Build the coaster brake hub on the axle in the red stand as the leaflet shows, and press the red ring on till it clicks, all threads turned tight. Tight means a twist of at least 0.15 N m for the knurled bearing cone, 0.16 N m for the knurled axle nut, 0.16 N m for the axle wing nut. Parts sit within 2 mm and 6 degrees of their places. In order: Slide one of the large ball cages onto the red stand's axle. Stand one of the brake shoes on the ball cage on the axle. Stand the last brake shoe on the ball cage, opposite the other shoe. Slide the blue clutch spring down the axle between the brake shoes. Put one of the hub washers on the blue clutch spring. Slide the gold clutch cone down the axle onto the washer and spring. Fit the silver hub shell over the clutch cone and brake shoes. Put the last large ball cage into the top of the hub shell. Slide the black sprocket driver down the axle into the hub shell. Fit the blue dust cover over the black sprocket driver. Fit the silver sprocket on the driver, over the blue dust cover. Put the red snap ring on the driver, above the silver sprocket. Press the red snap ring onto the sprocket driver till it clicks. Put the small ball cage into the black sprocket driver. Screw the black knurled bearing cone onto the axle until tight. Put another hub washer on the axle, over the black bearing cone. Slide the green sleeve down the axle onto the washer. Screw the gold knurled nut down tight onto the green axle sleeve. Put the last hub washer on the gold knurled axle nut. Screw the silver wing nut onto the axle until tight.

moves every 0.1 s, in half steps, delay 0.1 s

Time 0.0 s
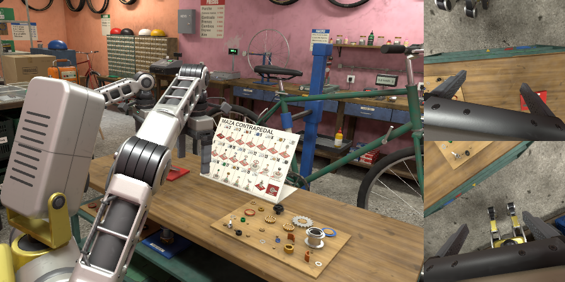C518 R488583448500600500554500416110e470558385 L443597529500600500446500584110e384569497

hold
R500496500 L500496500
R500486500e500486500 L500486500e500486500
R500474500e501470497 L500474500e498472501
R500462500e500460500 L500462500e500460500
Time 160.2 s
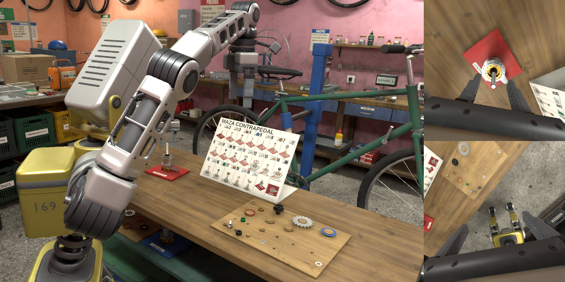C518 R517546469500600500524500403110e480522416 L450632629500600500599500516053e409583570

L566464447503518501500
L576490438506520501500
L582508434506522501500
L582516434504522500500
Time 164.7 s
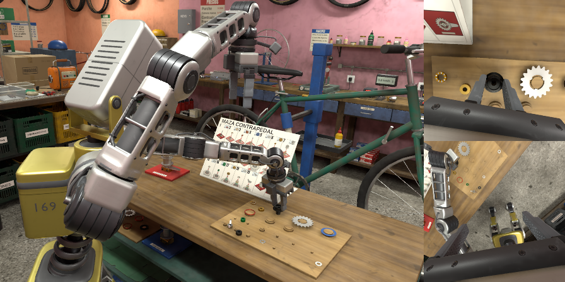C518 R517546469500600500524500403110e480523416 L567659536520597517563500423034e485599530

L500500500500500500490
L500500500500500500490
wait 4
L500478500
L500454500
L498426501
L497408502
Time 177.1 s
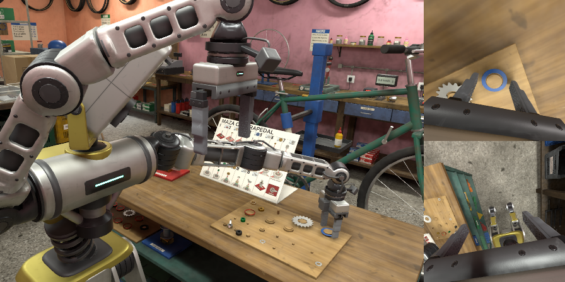C518 R504546381500600500438500422110e439522379 L604663503500600500519501402064e533596504

hold
hold
L500500500500500500460
L500500500500500500460
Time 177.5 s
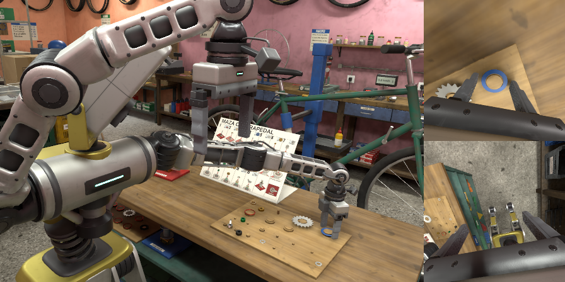C518 R504546382500600500438500422110e439522379 L604664503500600500519500402053e533596504

L500500500500500500460
L500500500500500500490
L500500500500500500490
L500500500500500500490
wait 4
L500480500
L500458500
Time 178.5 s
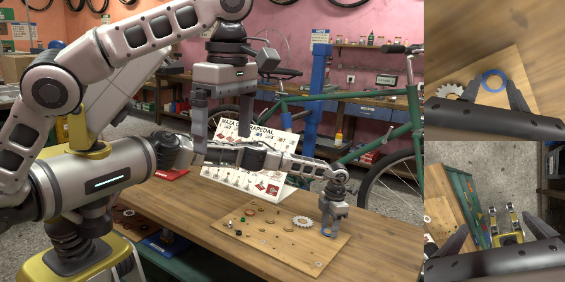C518 R504546382500600500438500422110e439522379 L604663503500600500519500402050e533596504

L498432502500498500500
L498416504
L493408513500496500500
L488408523500492500500
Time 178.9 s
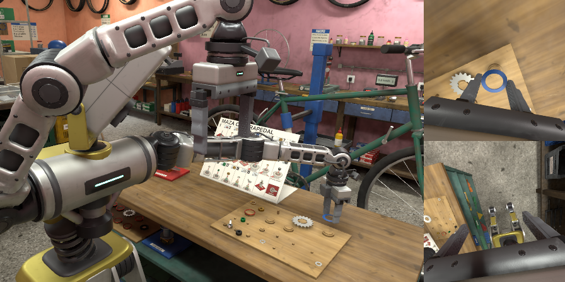C518 R504546381500600500438500422110e439522379 L604648504500600500521500402050e532591508

L480414538500488500500
L475422552500484502500
L468438565500480500500
L463454575500476500500
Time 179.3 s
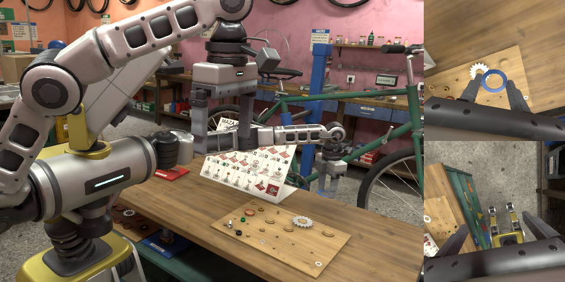C518 R504546382500600500438500422110e439522379 L599629513500600500531500405050e528585515

L458470582500472500500
L458482584500472500500
L458490584500474502500
L462494577500476502500
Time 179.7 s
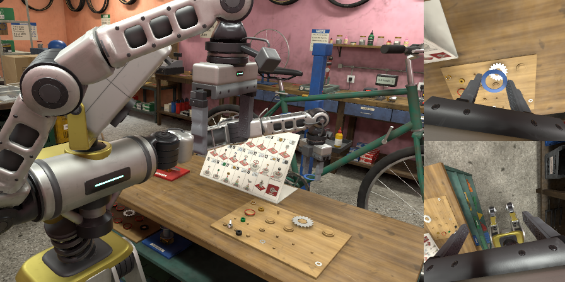C518 R504546382500600500438500422110e439522379 L590623531500600501549500413050e520582526

L472496560500480500500
L480496540500488500500
L490498519500494500500
L497500506
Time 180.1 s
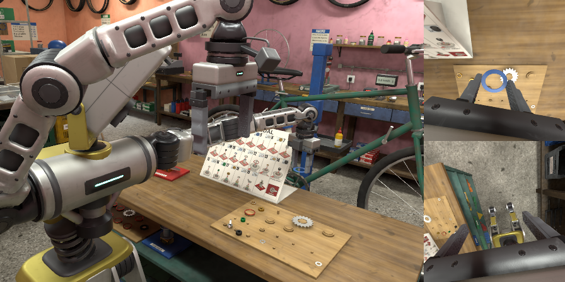C518 R504546382500600500438500422110e439522379 L584622543500600500560500420050e514581531

hold
hold
B500500503
B499500510
B499500521
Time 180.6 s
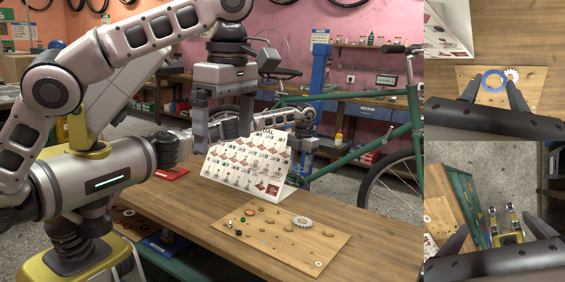C518 R504546382500600500438500421110e439522379 L584622544500600500561500420050e514581531

L498500504 B498500533
B497500543
R500500502 B496500552
B496500560
